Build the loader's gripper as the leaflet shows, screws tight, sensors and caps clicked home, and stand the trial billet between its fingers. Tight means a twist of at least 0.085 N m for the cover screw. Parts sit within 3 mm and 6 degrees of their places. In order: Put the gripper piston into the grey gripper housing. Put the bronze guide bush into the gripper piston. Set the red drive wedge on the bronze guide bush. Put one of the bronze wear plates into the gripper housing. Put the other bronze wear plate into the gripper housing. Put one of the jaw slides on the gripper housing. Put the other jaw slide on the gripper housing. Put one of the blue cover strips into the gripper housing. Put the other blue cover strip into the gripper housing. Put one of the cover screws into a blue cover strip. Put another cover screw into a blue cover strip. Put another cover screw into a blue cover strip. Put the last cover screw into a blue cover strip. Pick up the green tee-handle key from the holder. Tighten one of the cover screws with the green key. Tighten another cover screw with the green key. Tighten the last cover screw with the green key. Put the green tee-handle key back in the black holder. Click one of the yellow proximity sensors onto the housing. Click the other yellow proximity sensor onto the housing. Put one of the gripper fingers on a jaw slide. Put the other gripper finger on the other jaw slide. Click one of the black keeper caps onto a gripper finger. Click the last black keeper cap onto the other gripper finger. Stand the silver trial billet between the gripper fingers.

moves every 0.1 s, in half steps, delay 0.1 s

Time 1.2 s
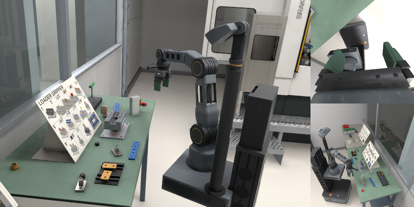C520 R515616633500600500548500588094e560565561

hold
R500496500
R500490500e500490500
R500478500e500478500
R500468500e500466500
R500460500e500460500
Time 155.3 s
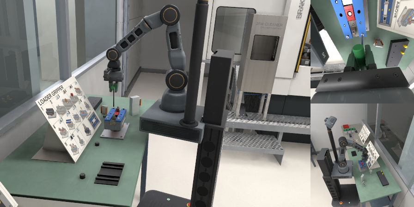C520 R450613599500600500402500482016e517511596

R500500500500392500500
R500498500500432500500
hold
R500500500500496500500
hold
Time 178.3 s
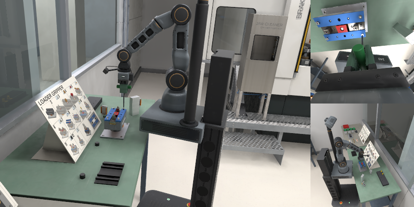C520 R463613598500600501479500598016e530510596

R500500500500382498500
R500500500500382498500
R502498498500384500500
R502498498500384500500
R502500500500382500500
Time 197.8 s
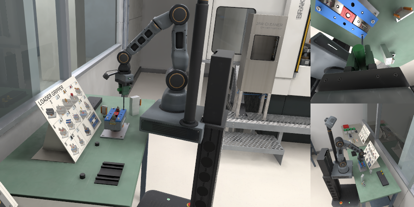C520 R463615598500600500453500588016e527510596

R498500502500618500500
R500500502500618502500
R500500502500618502500
R500500504500618500500
R500500502500618500500
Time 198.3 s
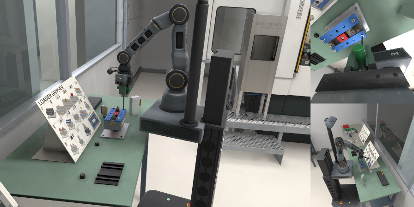C520 R463615598500600500558500581016e527510596

R500500502502618500500
R502500502502618502500
R502500502500618502500
R502500502500618500500
R502500502500612500500
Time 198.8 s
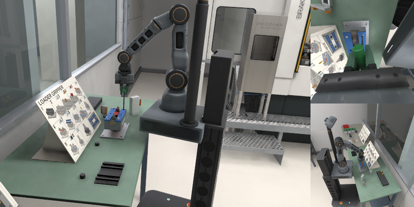C520 R464615598500600500599500483016e528510596

R502500500502582500500
R502500500502546500500
R502500502500520500500
R500500502500508500500
hold
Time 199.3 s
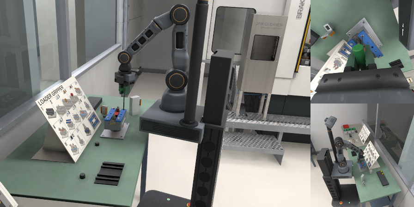C520 R464615598500600500584500445016e528510596

hold
R500500502500484500500
R500498502500470500500
R500486500502478500500
R502472498502488500500
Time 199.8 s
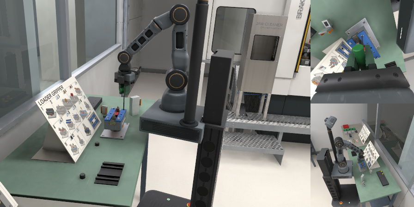C520 R464614598500600500591500457016e529510596

R502470496500474500500
R499476490500448500500
R496482482500420500500
R498488478500402500500
R498492476500394498500
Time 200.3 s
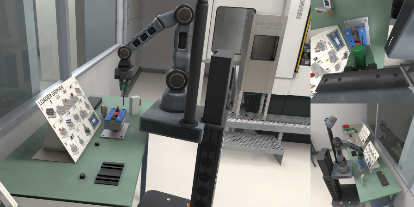C520 R464608595500600501599500513016e534510596

R498494476500392498500
R498496474500392500500
R500496476498390500500
R500496476498388500500
R498498474500388500500
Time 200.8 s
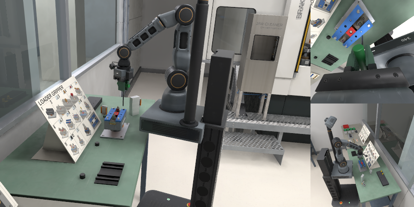C520 R463607588500600500539500592016e533510596

R498498474500390500500
R498498474500390498500
R498498474500392498500
R498500474500392500500
R498500476498390500500
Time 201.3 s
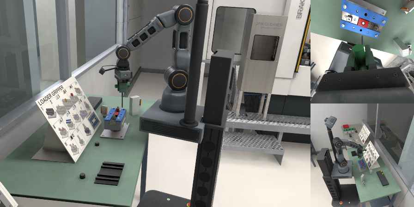C520 R462607581501600501441500581016e531510596

R498500476498390500500
R498500474500390500500
R498500474500390500500
R500502474500390500500
R500502476498390500500
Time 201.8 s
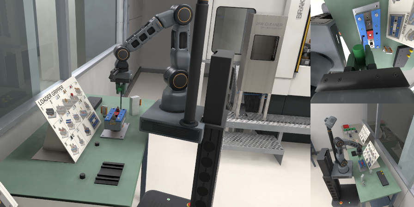C520 R462607574500600501400501490016e529510595

R498504476498390500500
R498506474500390500500
R498506476500390500500
R498508478498390500500
R498510482498400500500
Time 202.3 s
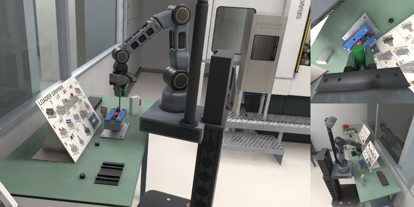C520 R461609567500600500458500409016e526510593

R498512482500414500500
R499514488500440500500
R499516492500466500500
R500510496500484500500
R502504498500492500500
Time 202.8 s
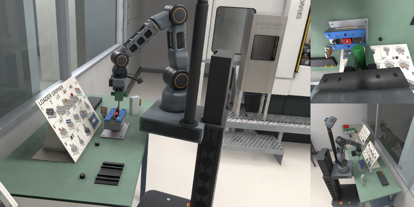C520 R461612564500600501506501400016e522510592

hold
hold
hold
R500508500
R500514500500508500500
R500510498500548500500
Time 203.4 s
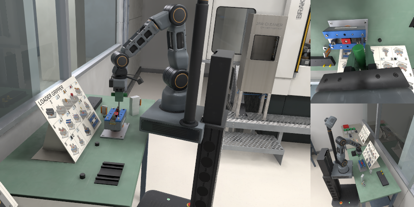C520 R461614564501600500507500400016e521511591

R500504500500592500500
R500500500500612500500
R498500500500616500500
R498500498502618500500
R498500498502618500500
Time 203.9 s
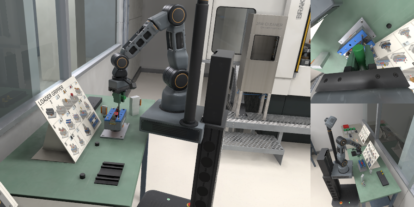C520 R461615564501600500426500433016e521511591

R498500500500616500500
R496500500500618500500
R496500502500618500500
R498500500502616502500
R498500500502616502500
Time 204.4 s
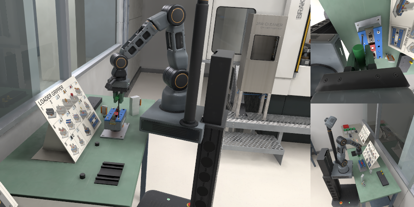C520 R460615564501600500407501536016e520511591

R498500502500616502500
R496500502500618500500
R498500504500618500500
R500500504500618502500
R500500502502616502500
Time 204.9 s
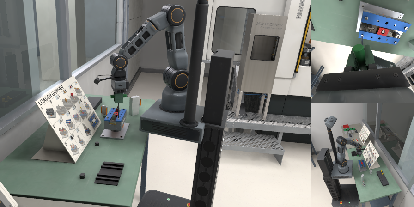C520 R460615564501600500490500599016e520511591

R498500502502616500500
R498500502502616500500
R500500504500616502500
R500500502502618502500
R502500502502618502500
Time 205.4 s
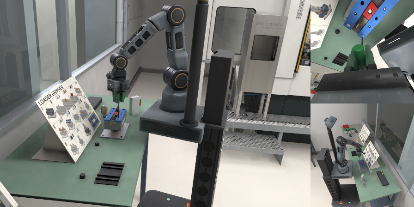C520 R460615565501600500584499554016e520511591

R502500502502616502500
R502500502502616502500
R500500502502616500500
R500500500502618500500
R500498500502608500500
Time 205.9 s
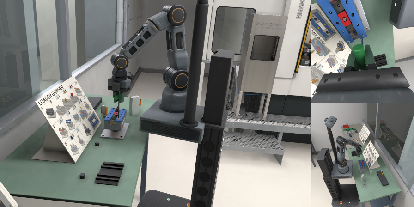C520 R461615564501600500587499450016e521511591

R502490500502560502500
R502482502500502502500
R500486502500444500500
R498498502500404500500
R496504500500386500500
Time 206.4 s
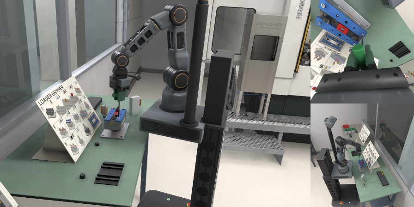C520 R461612565500600500582500442016e522510592

R498502500500384500500
R498500500500384500500
R496500500500382498500
R498500500500382498500
R500500498500384500500
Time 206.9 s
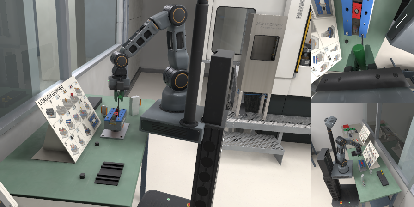C520 R460613565501600501589499546016e521510591

R500498498500384500500
R500498498500382500500
R500500498500382500500
R500500498500382500500
R500500498500384498500
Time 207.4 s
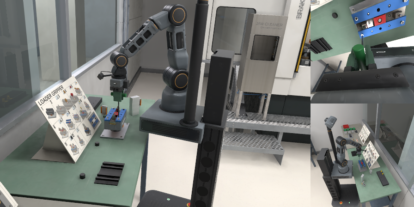C520 R460613564500600501499499600016e522510591

R500500498500384498500
R502500498500384500500
R502500498500382500500
R502498500500382500500
R502498500500384500500
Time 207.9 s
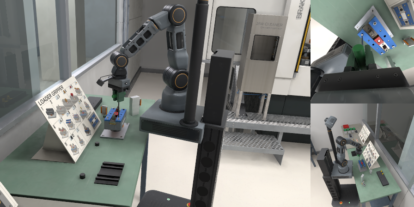C520 R460613563500600501410500544016e521510591

R502500502500384500500
R502500502500382500500
R500500502500384498500
R500500502500384498500
R502500502500382500500
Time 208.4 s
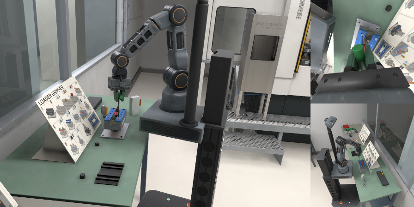C520 R461613564501600501420501440016e522510591

R502500502498390500500
R502500500500432500500
R500500500500476500500
hold
hold
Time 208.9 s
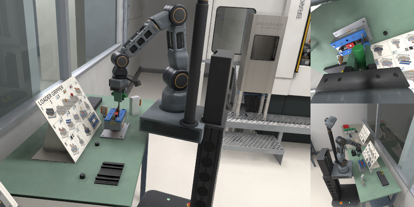C520 R461613564500600500472501404016e522510591

R500506502500500500500
R502514500500508500500
R500510498500548500500
R500504498500594500500
R500500500500614500500
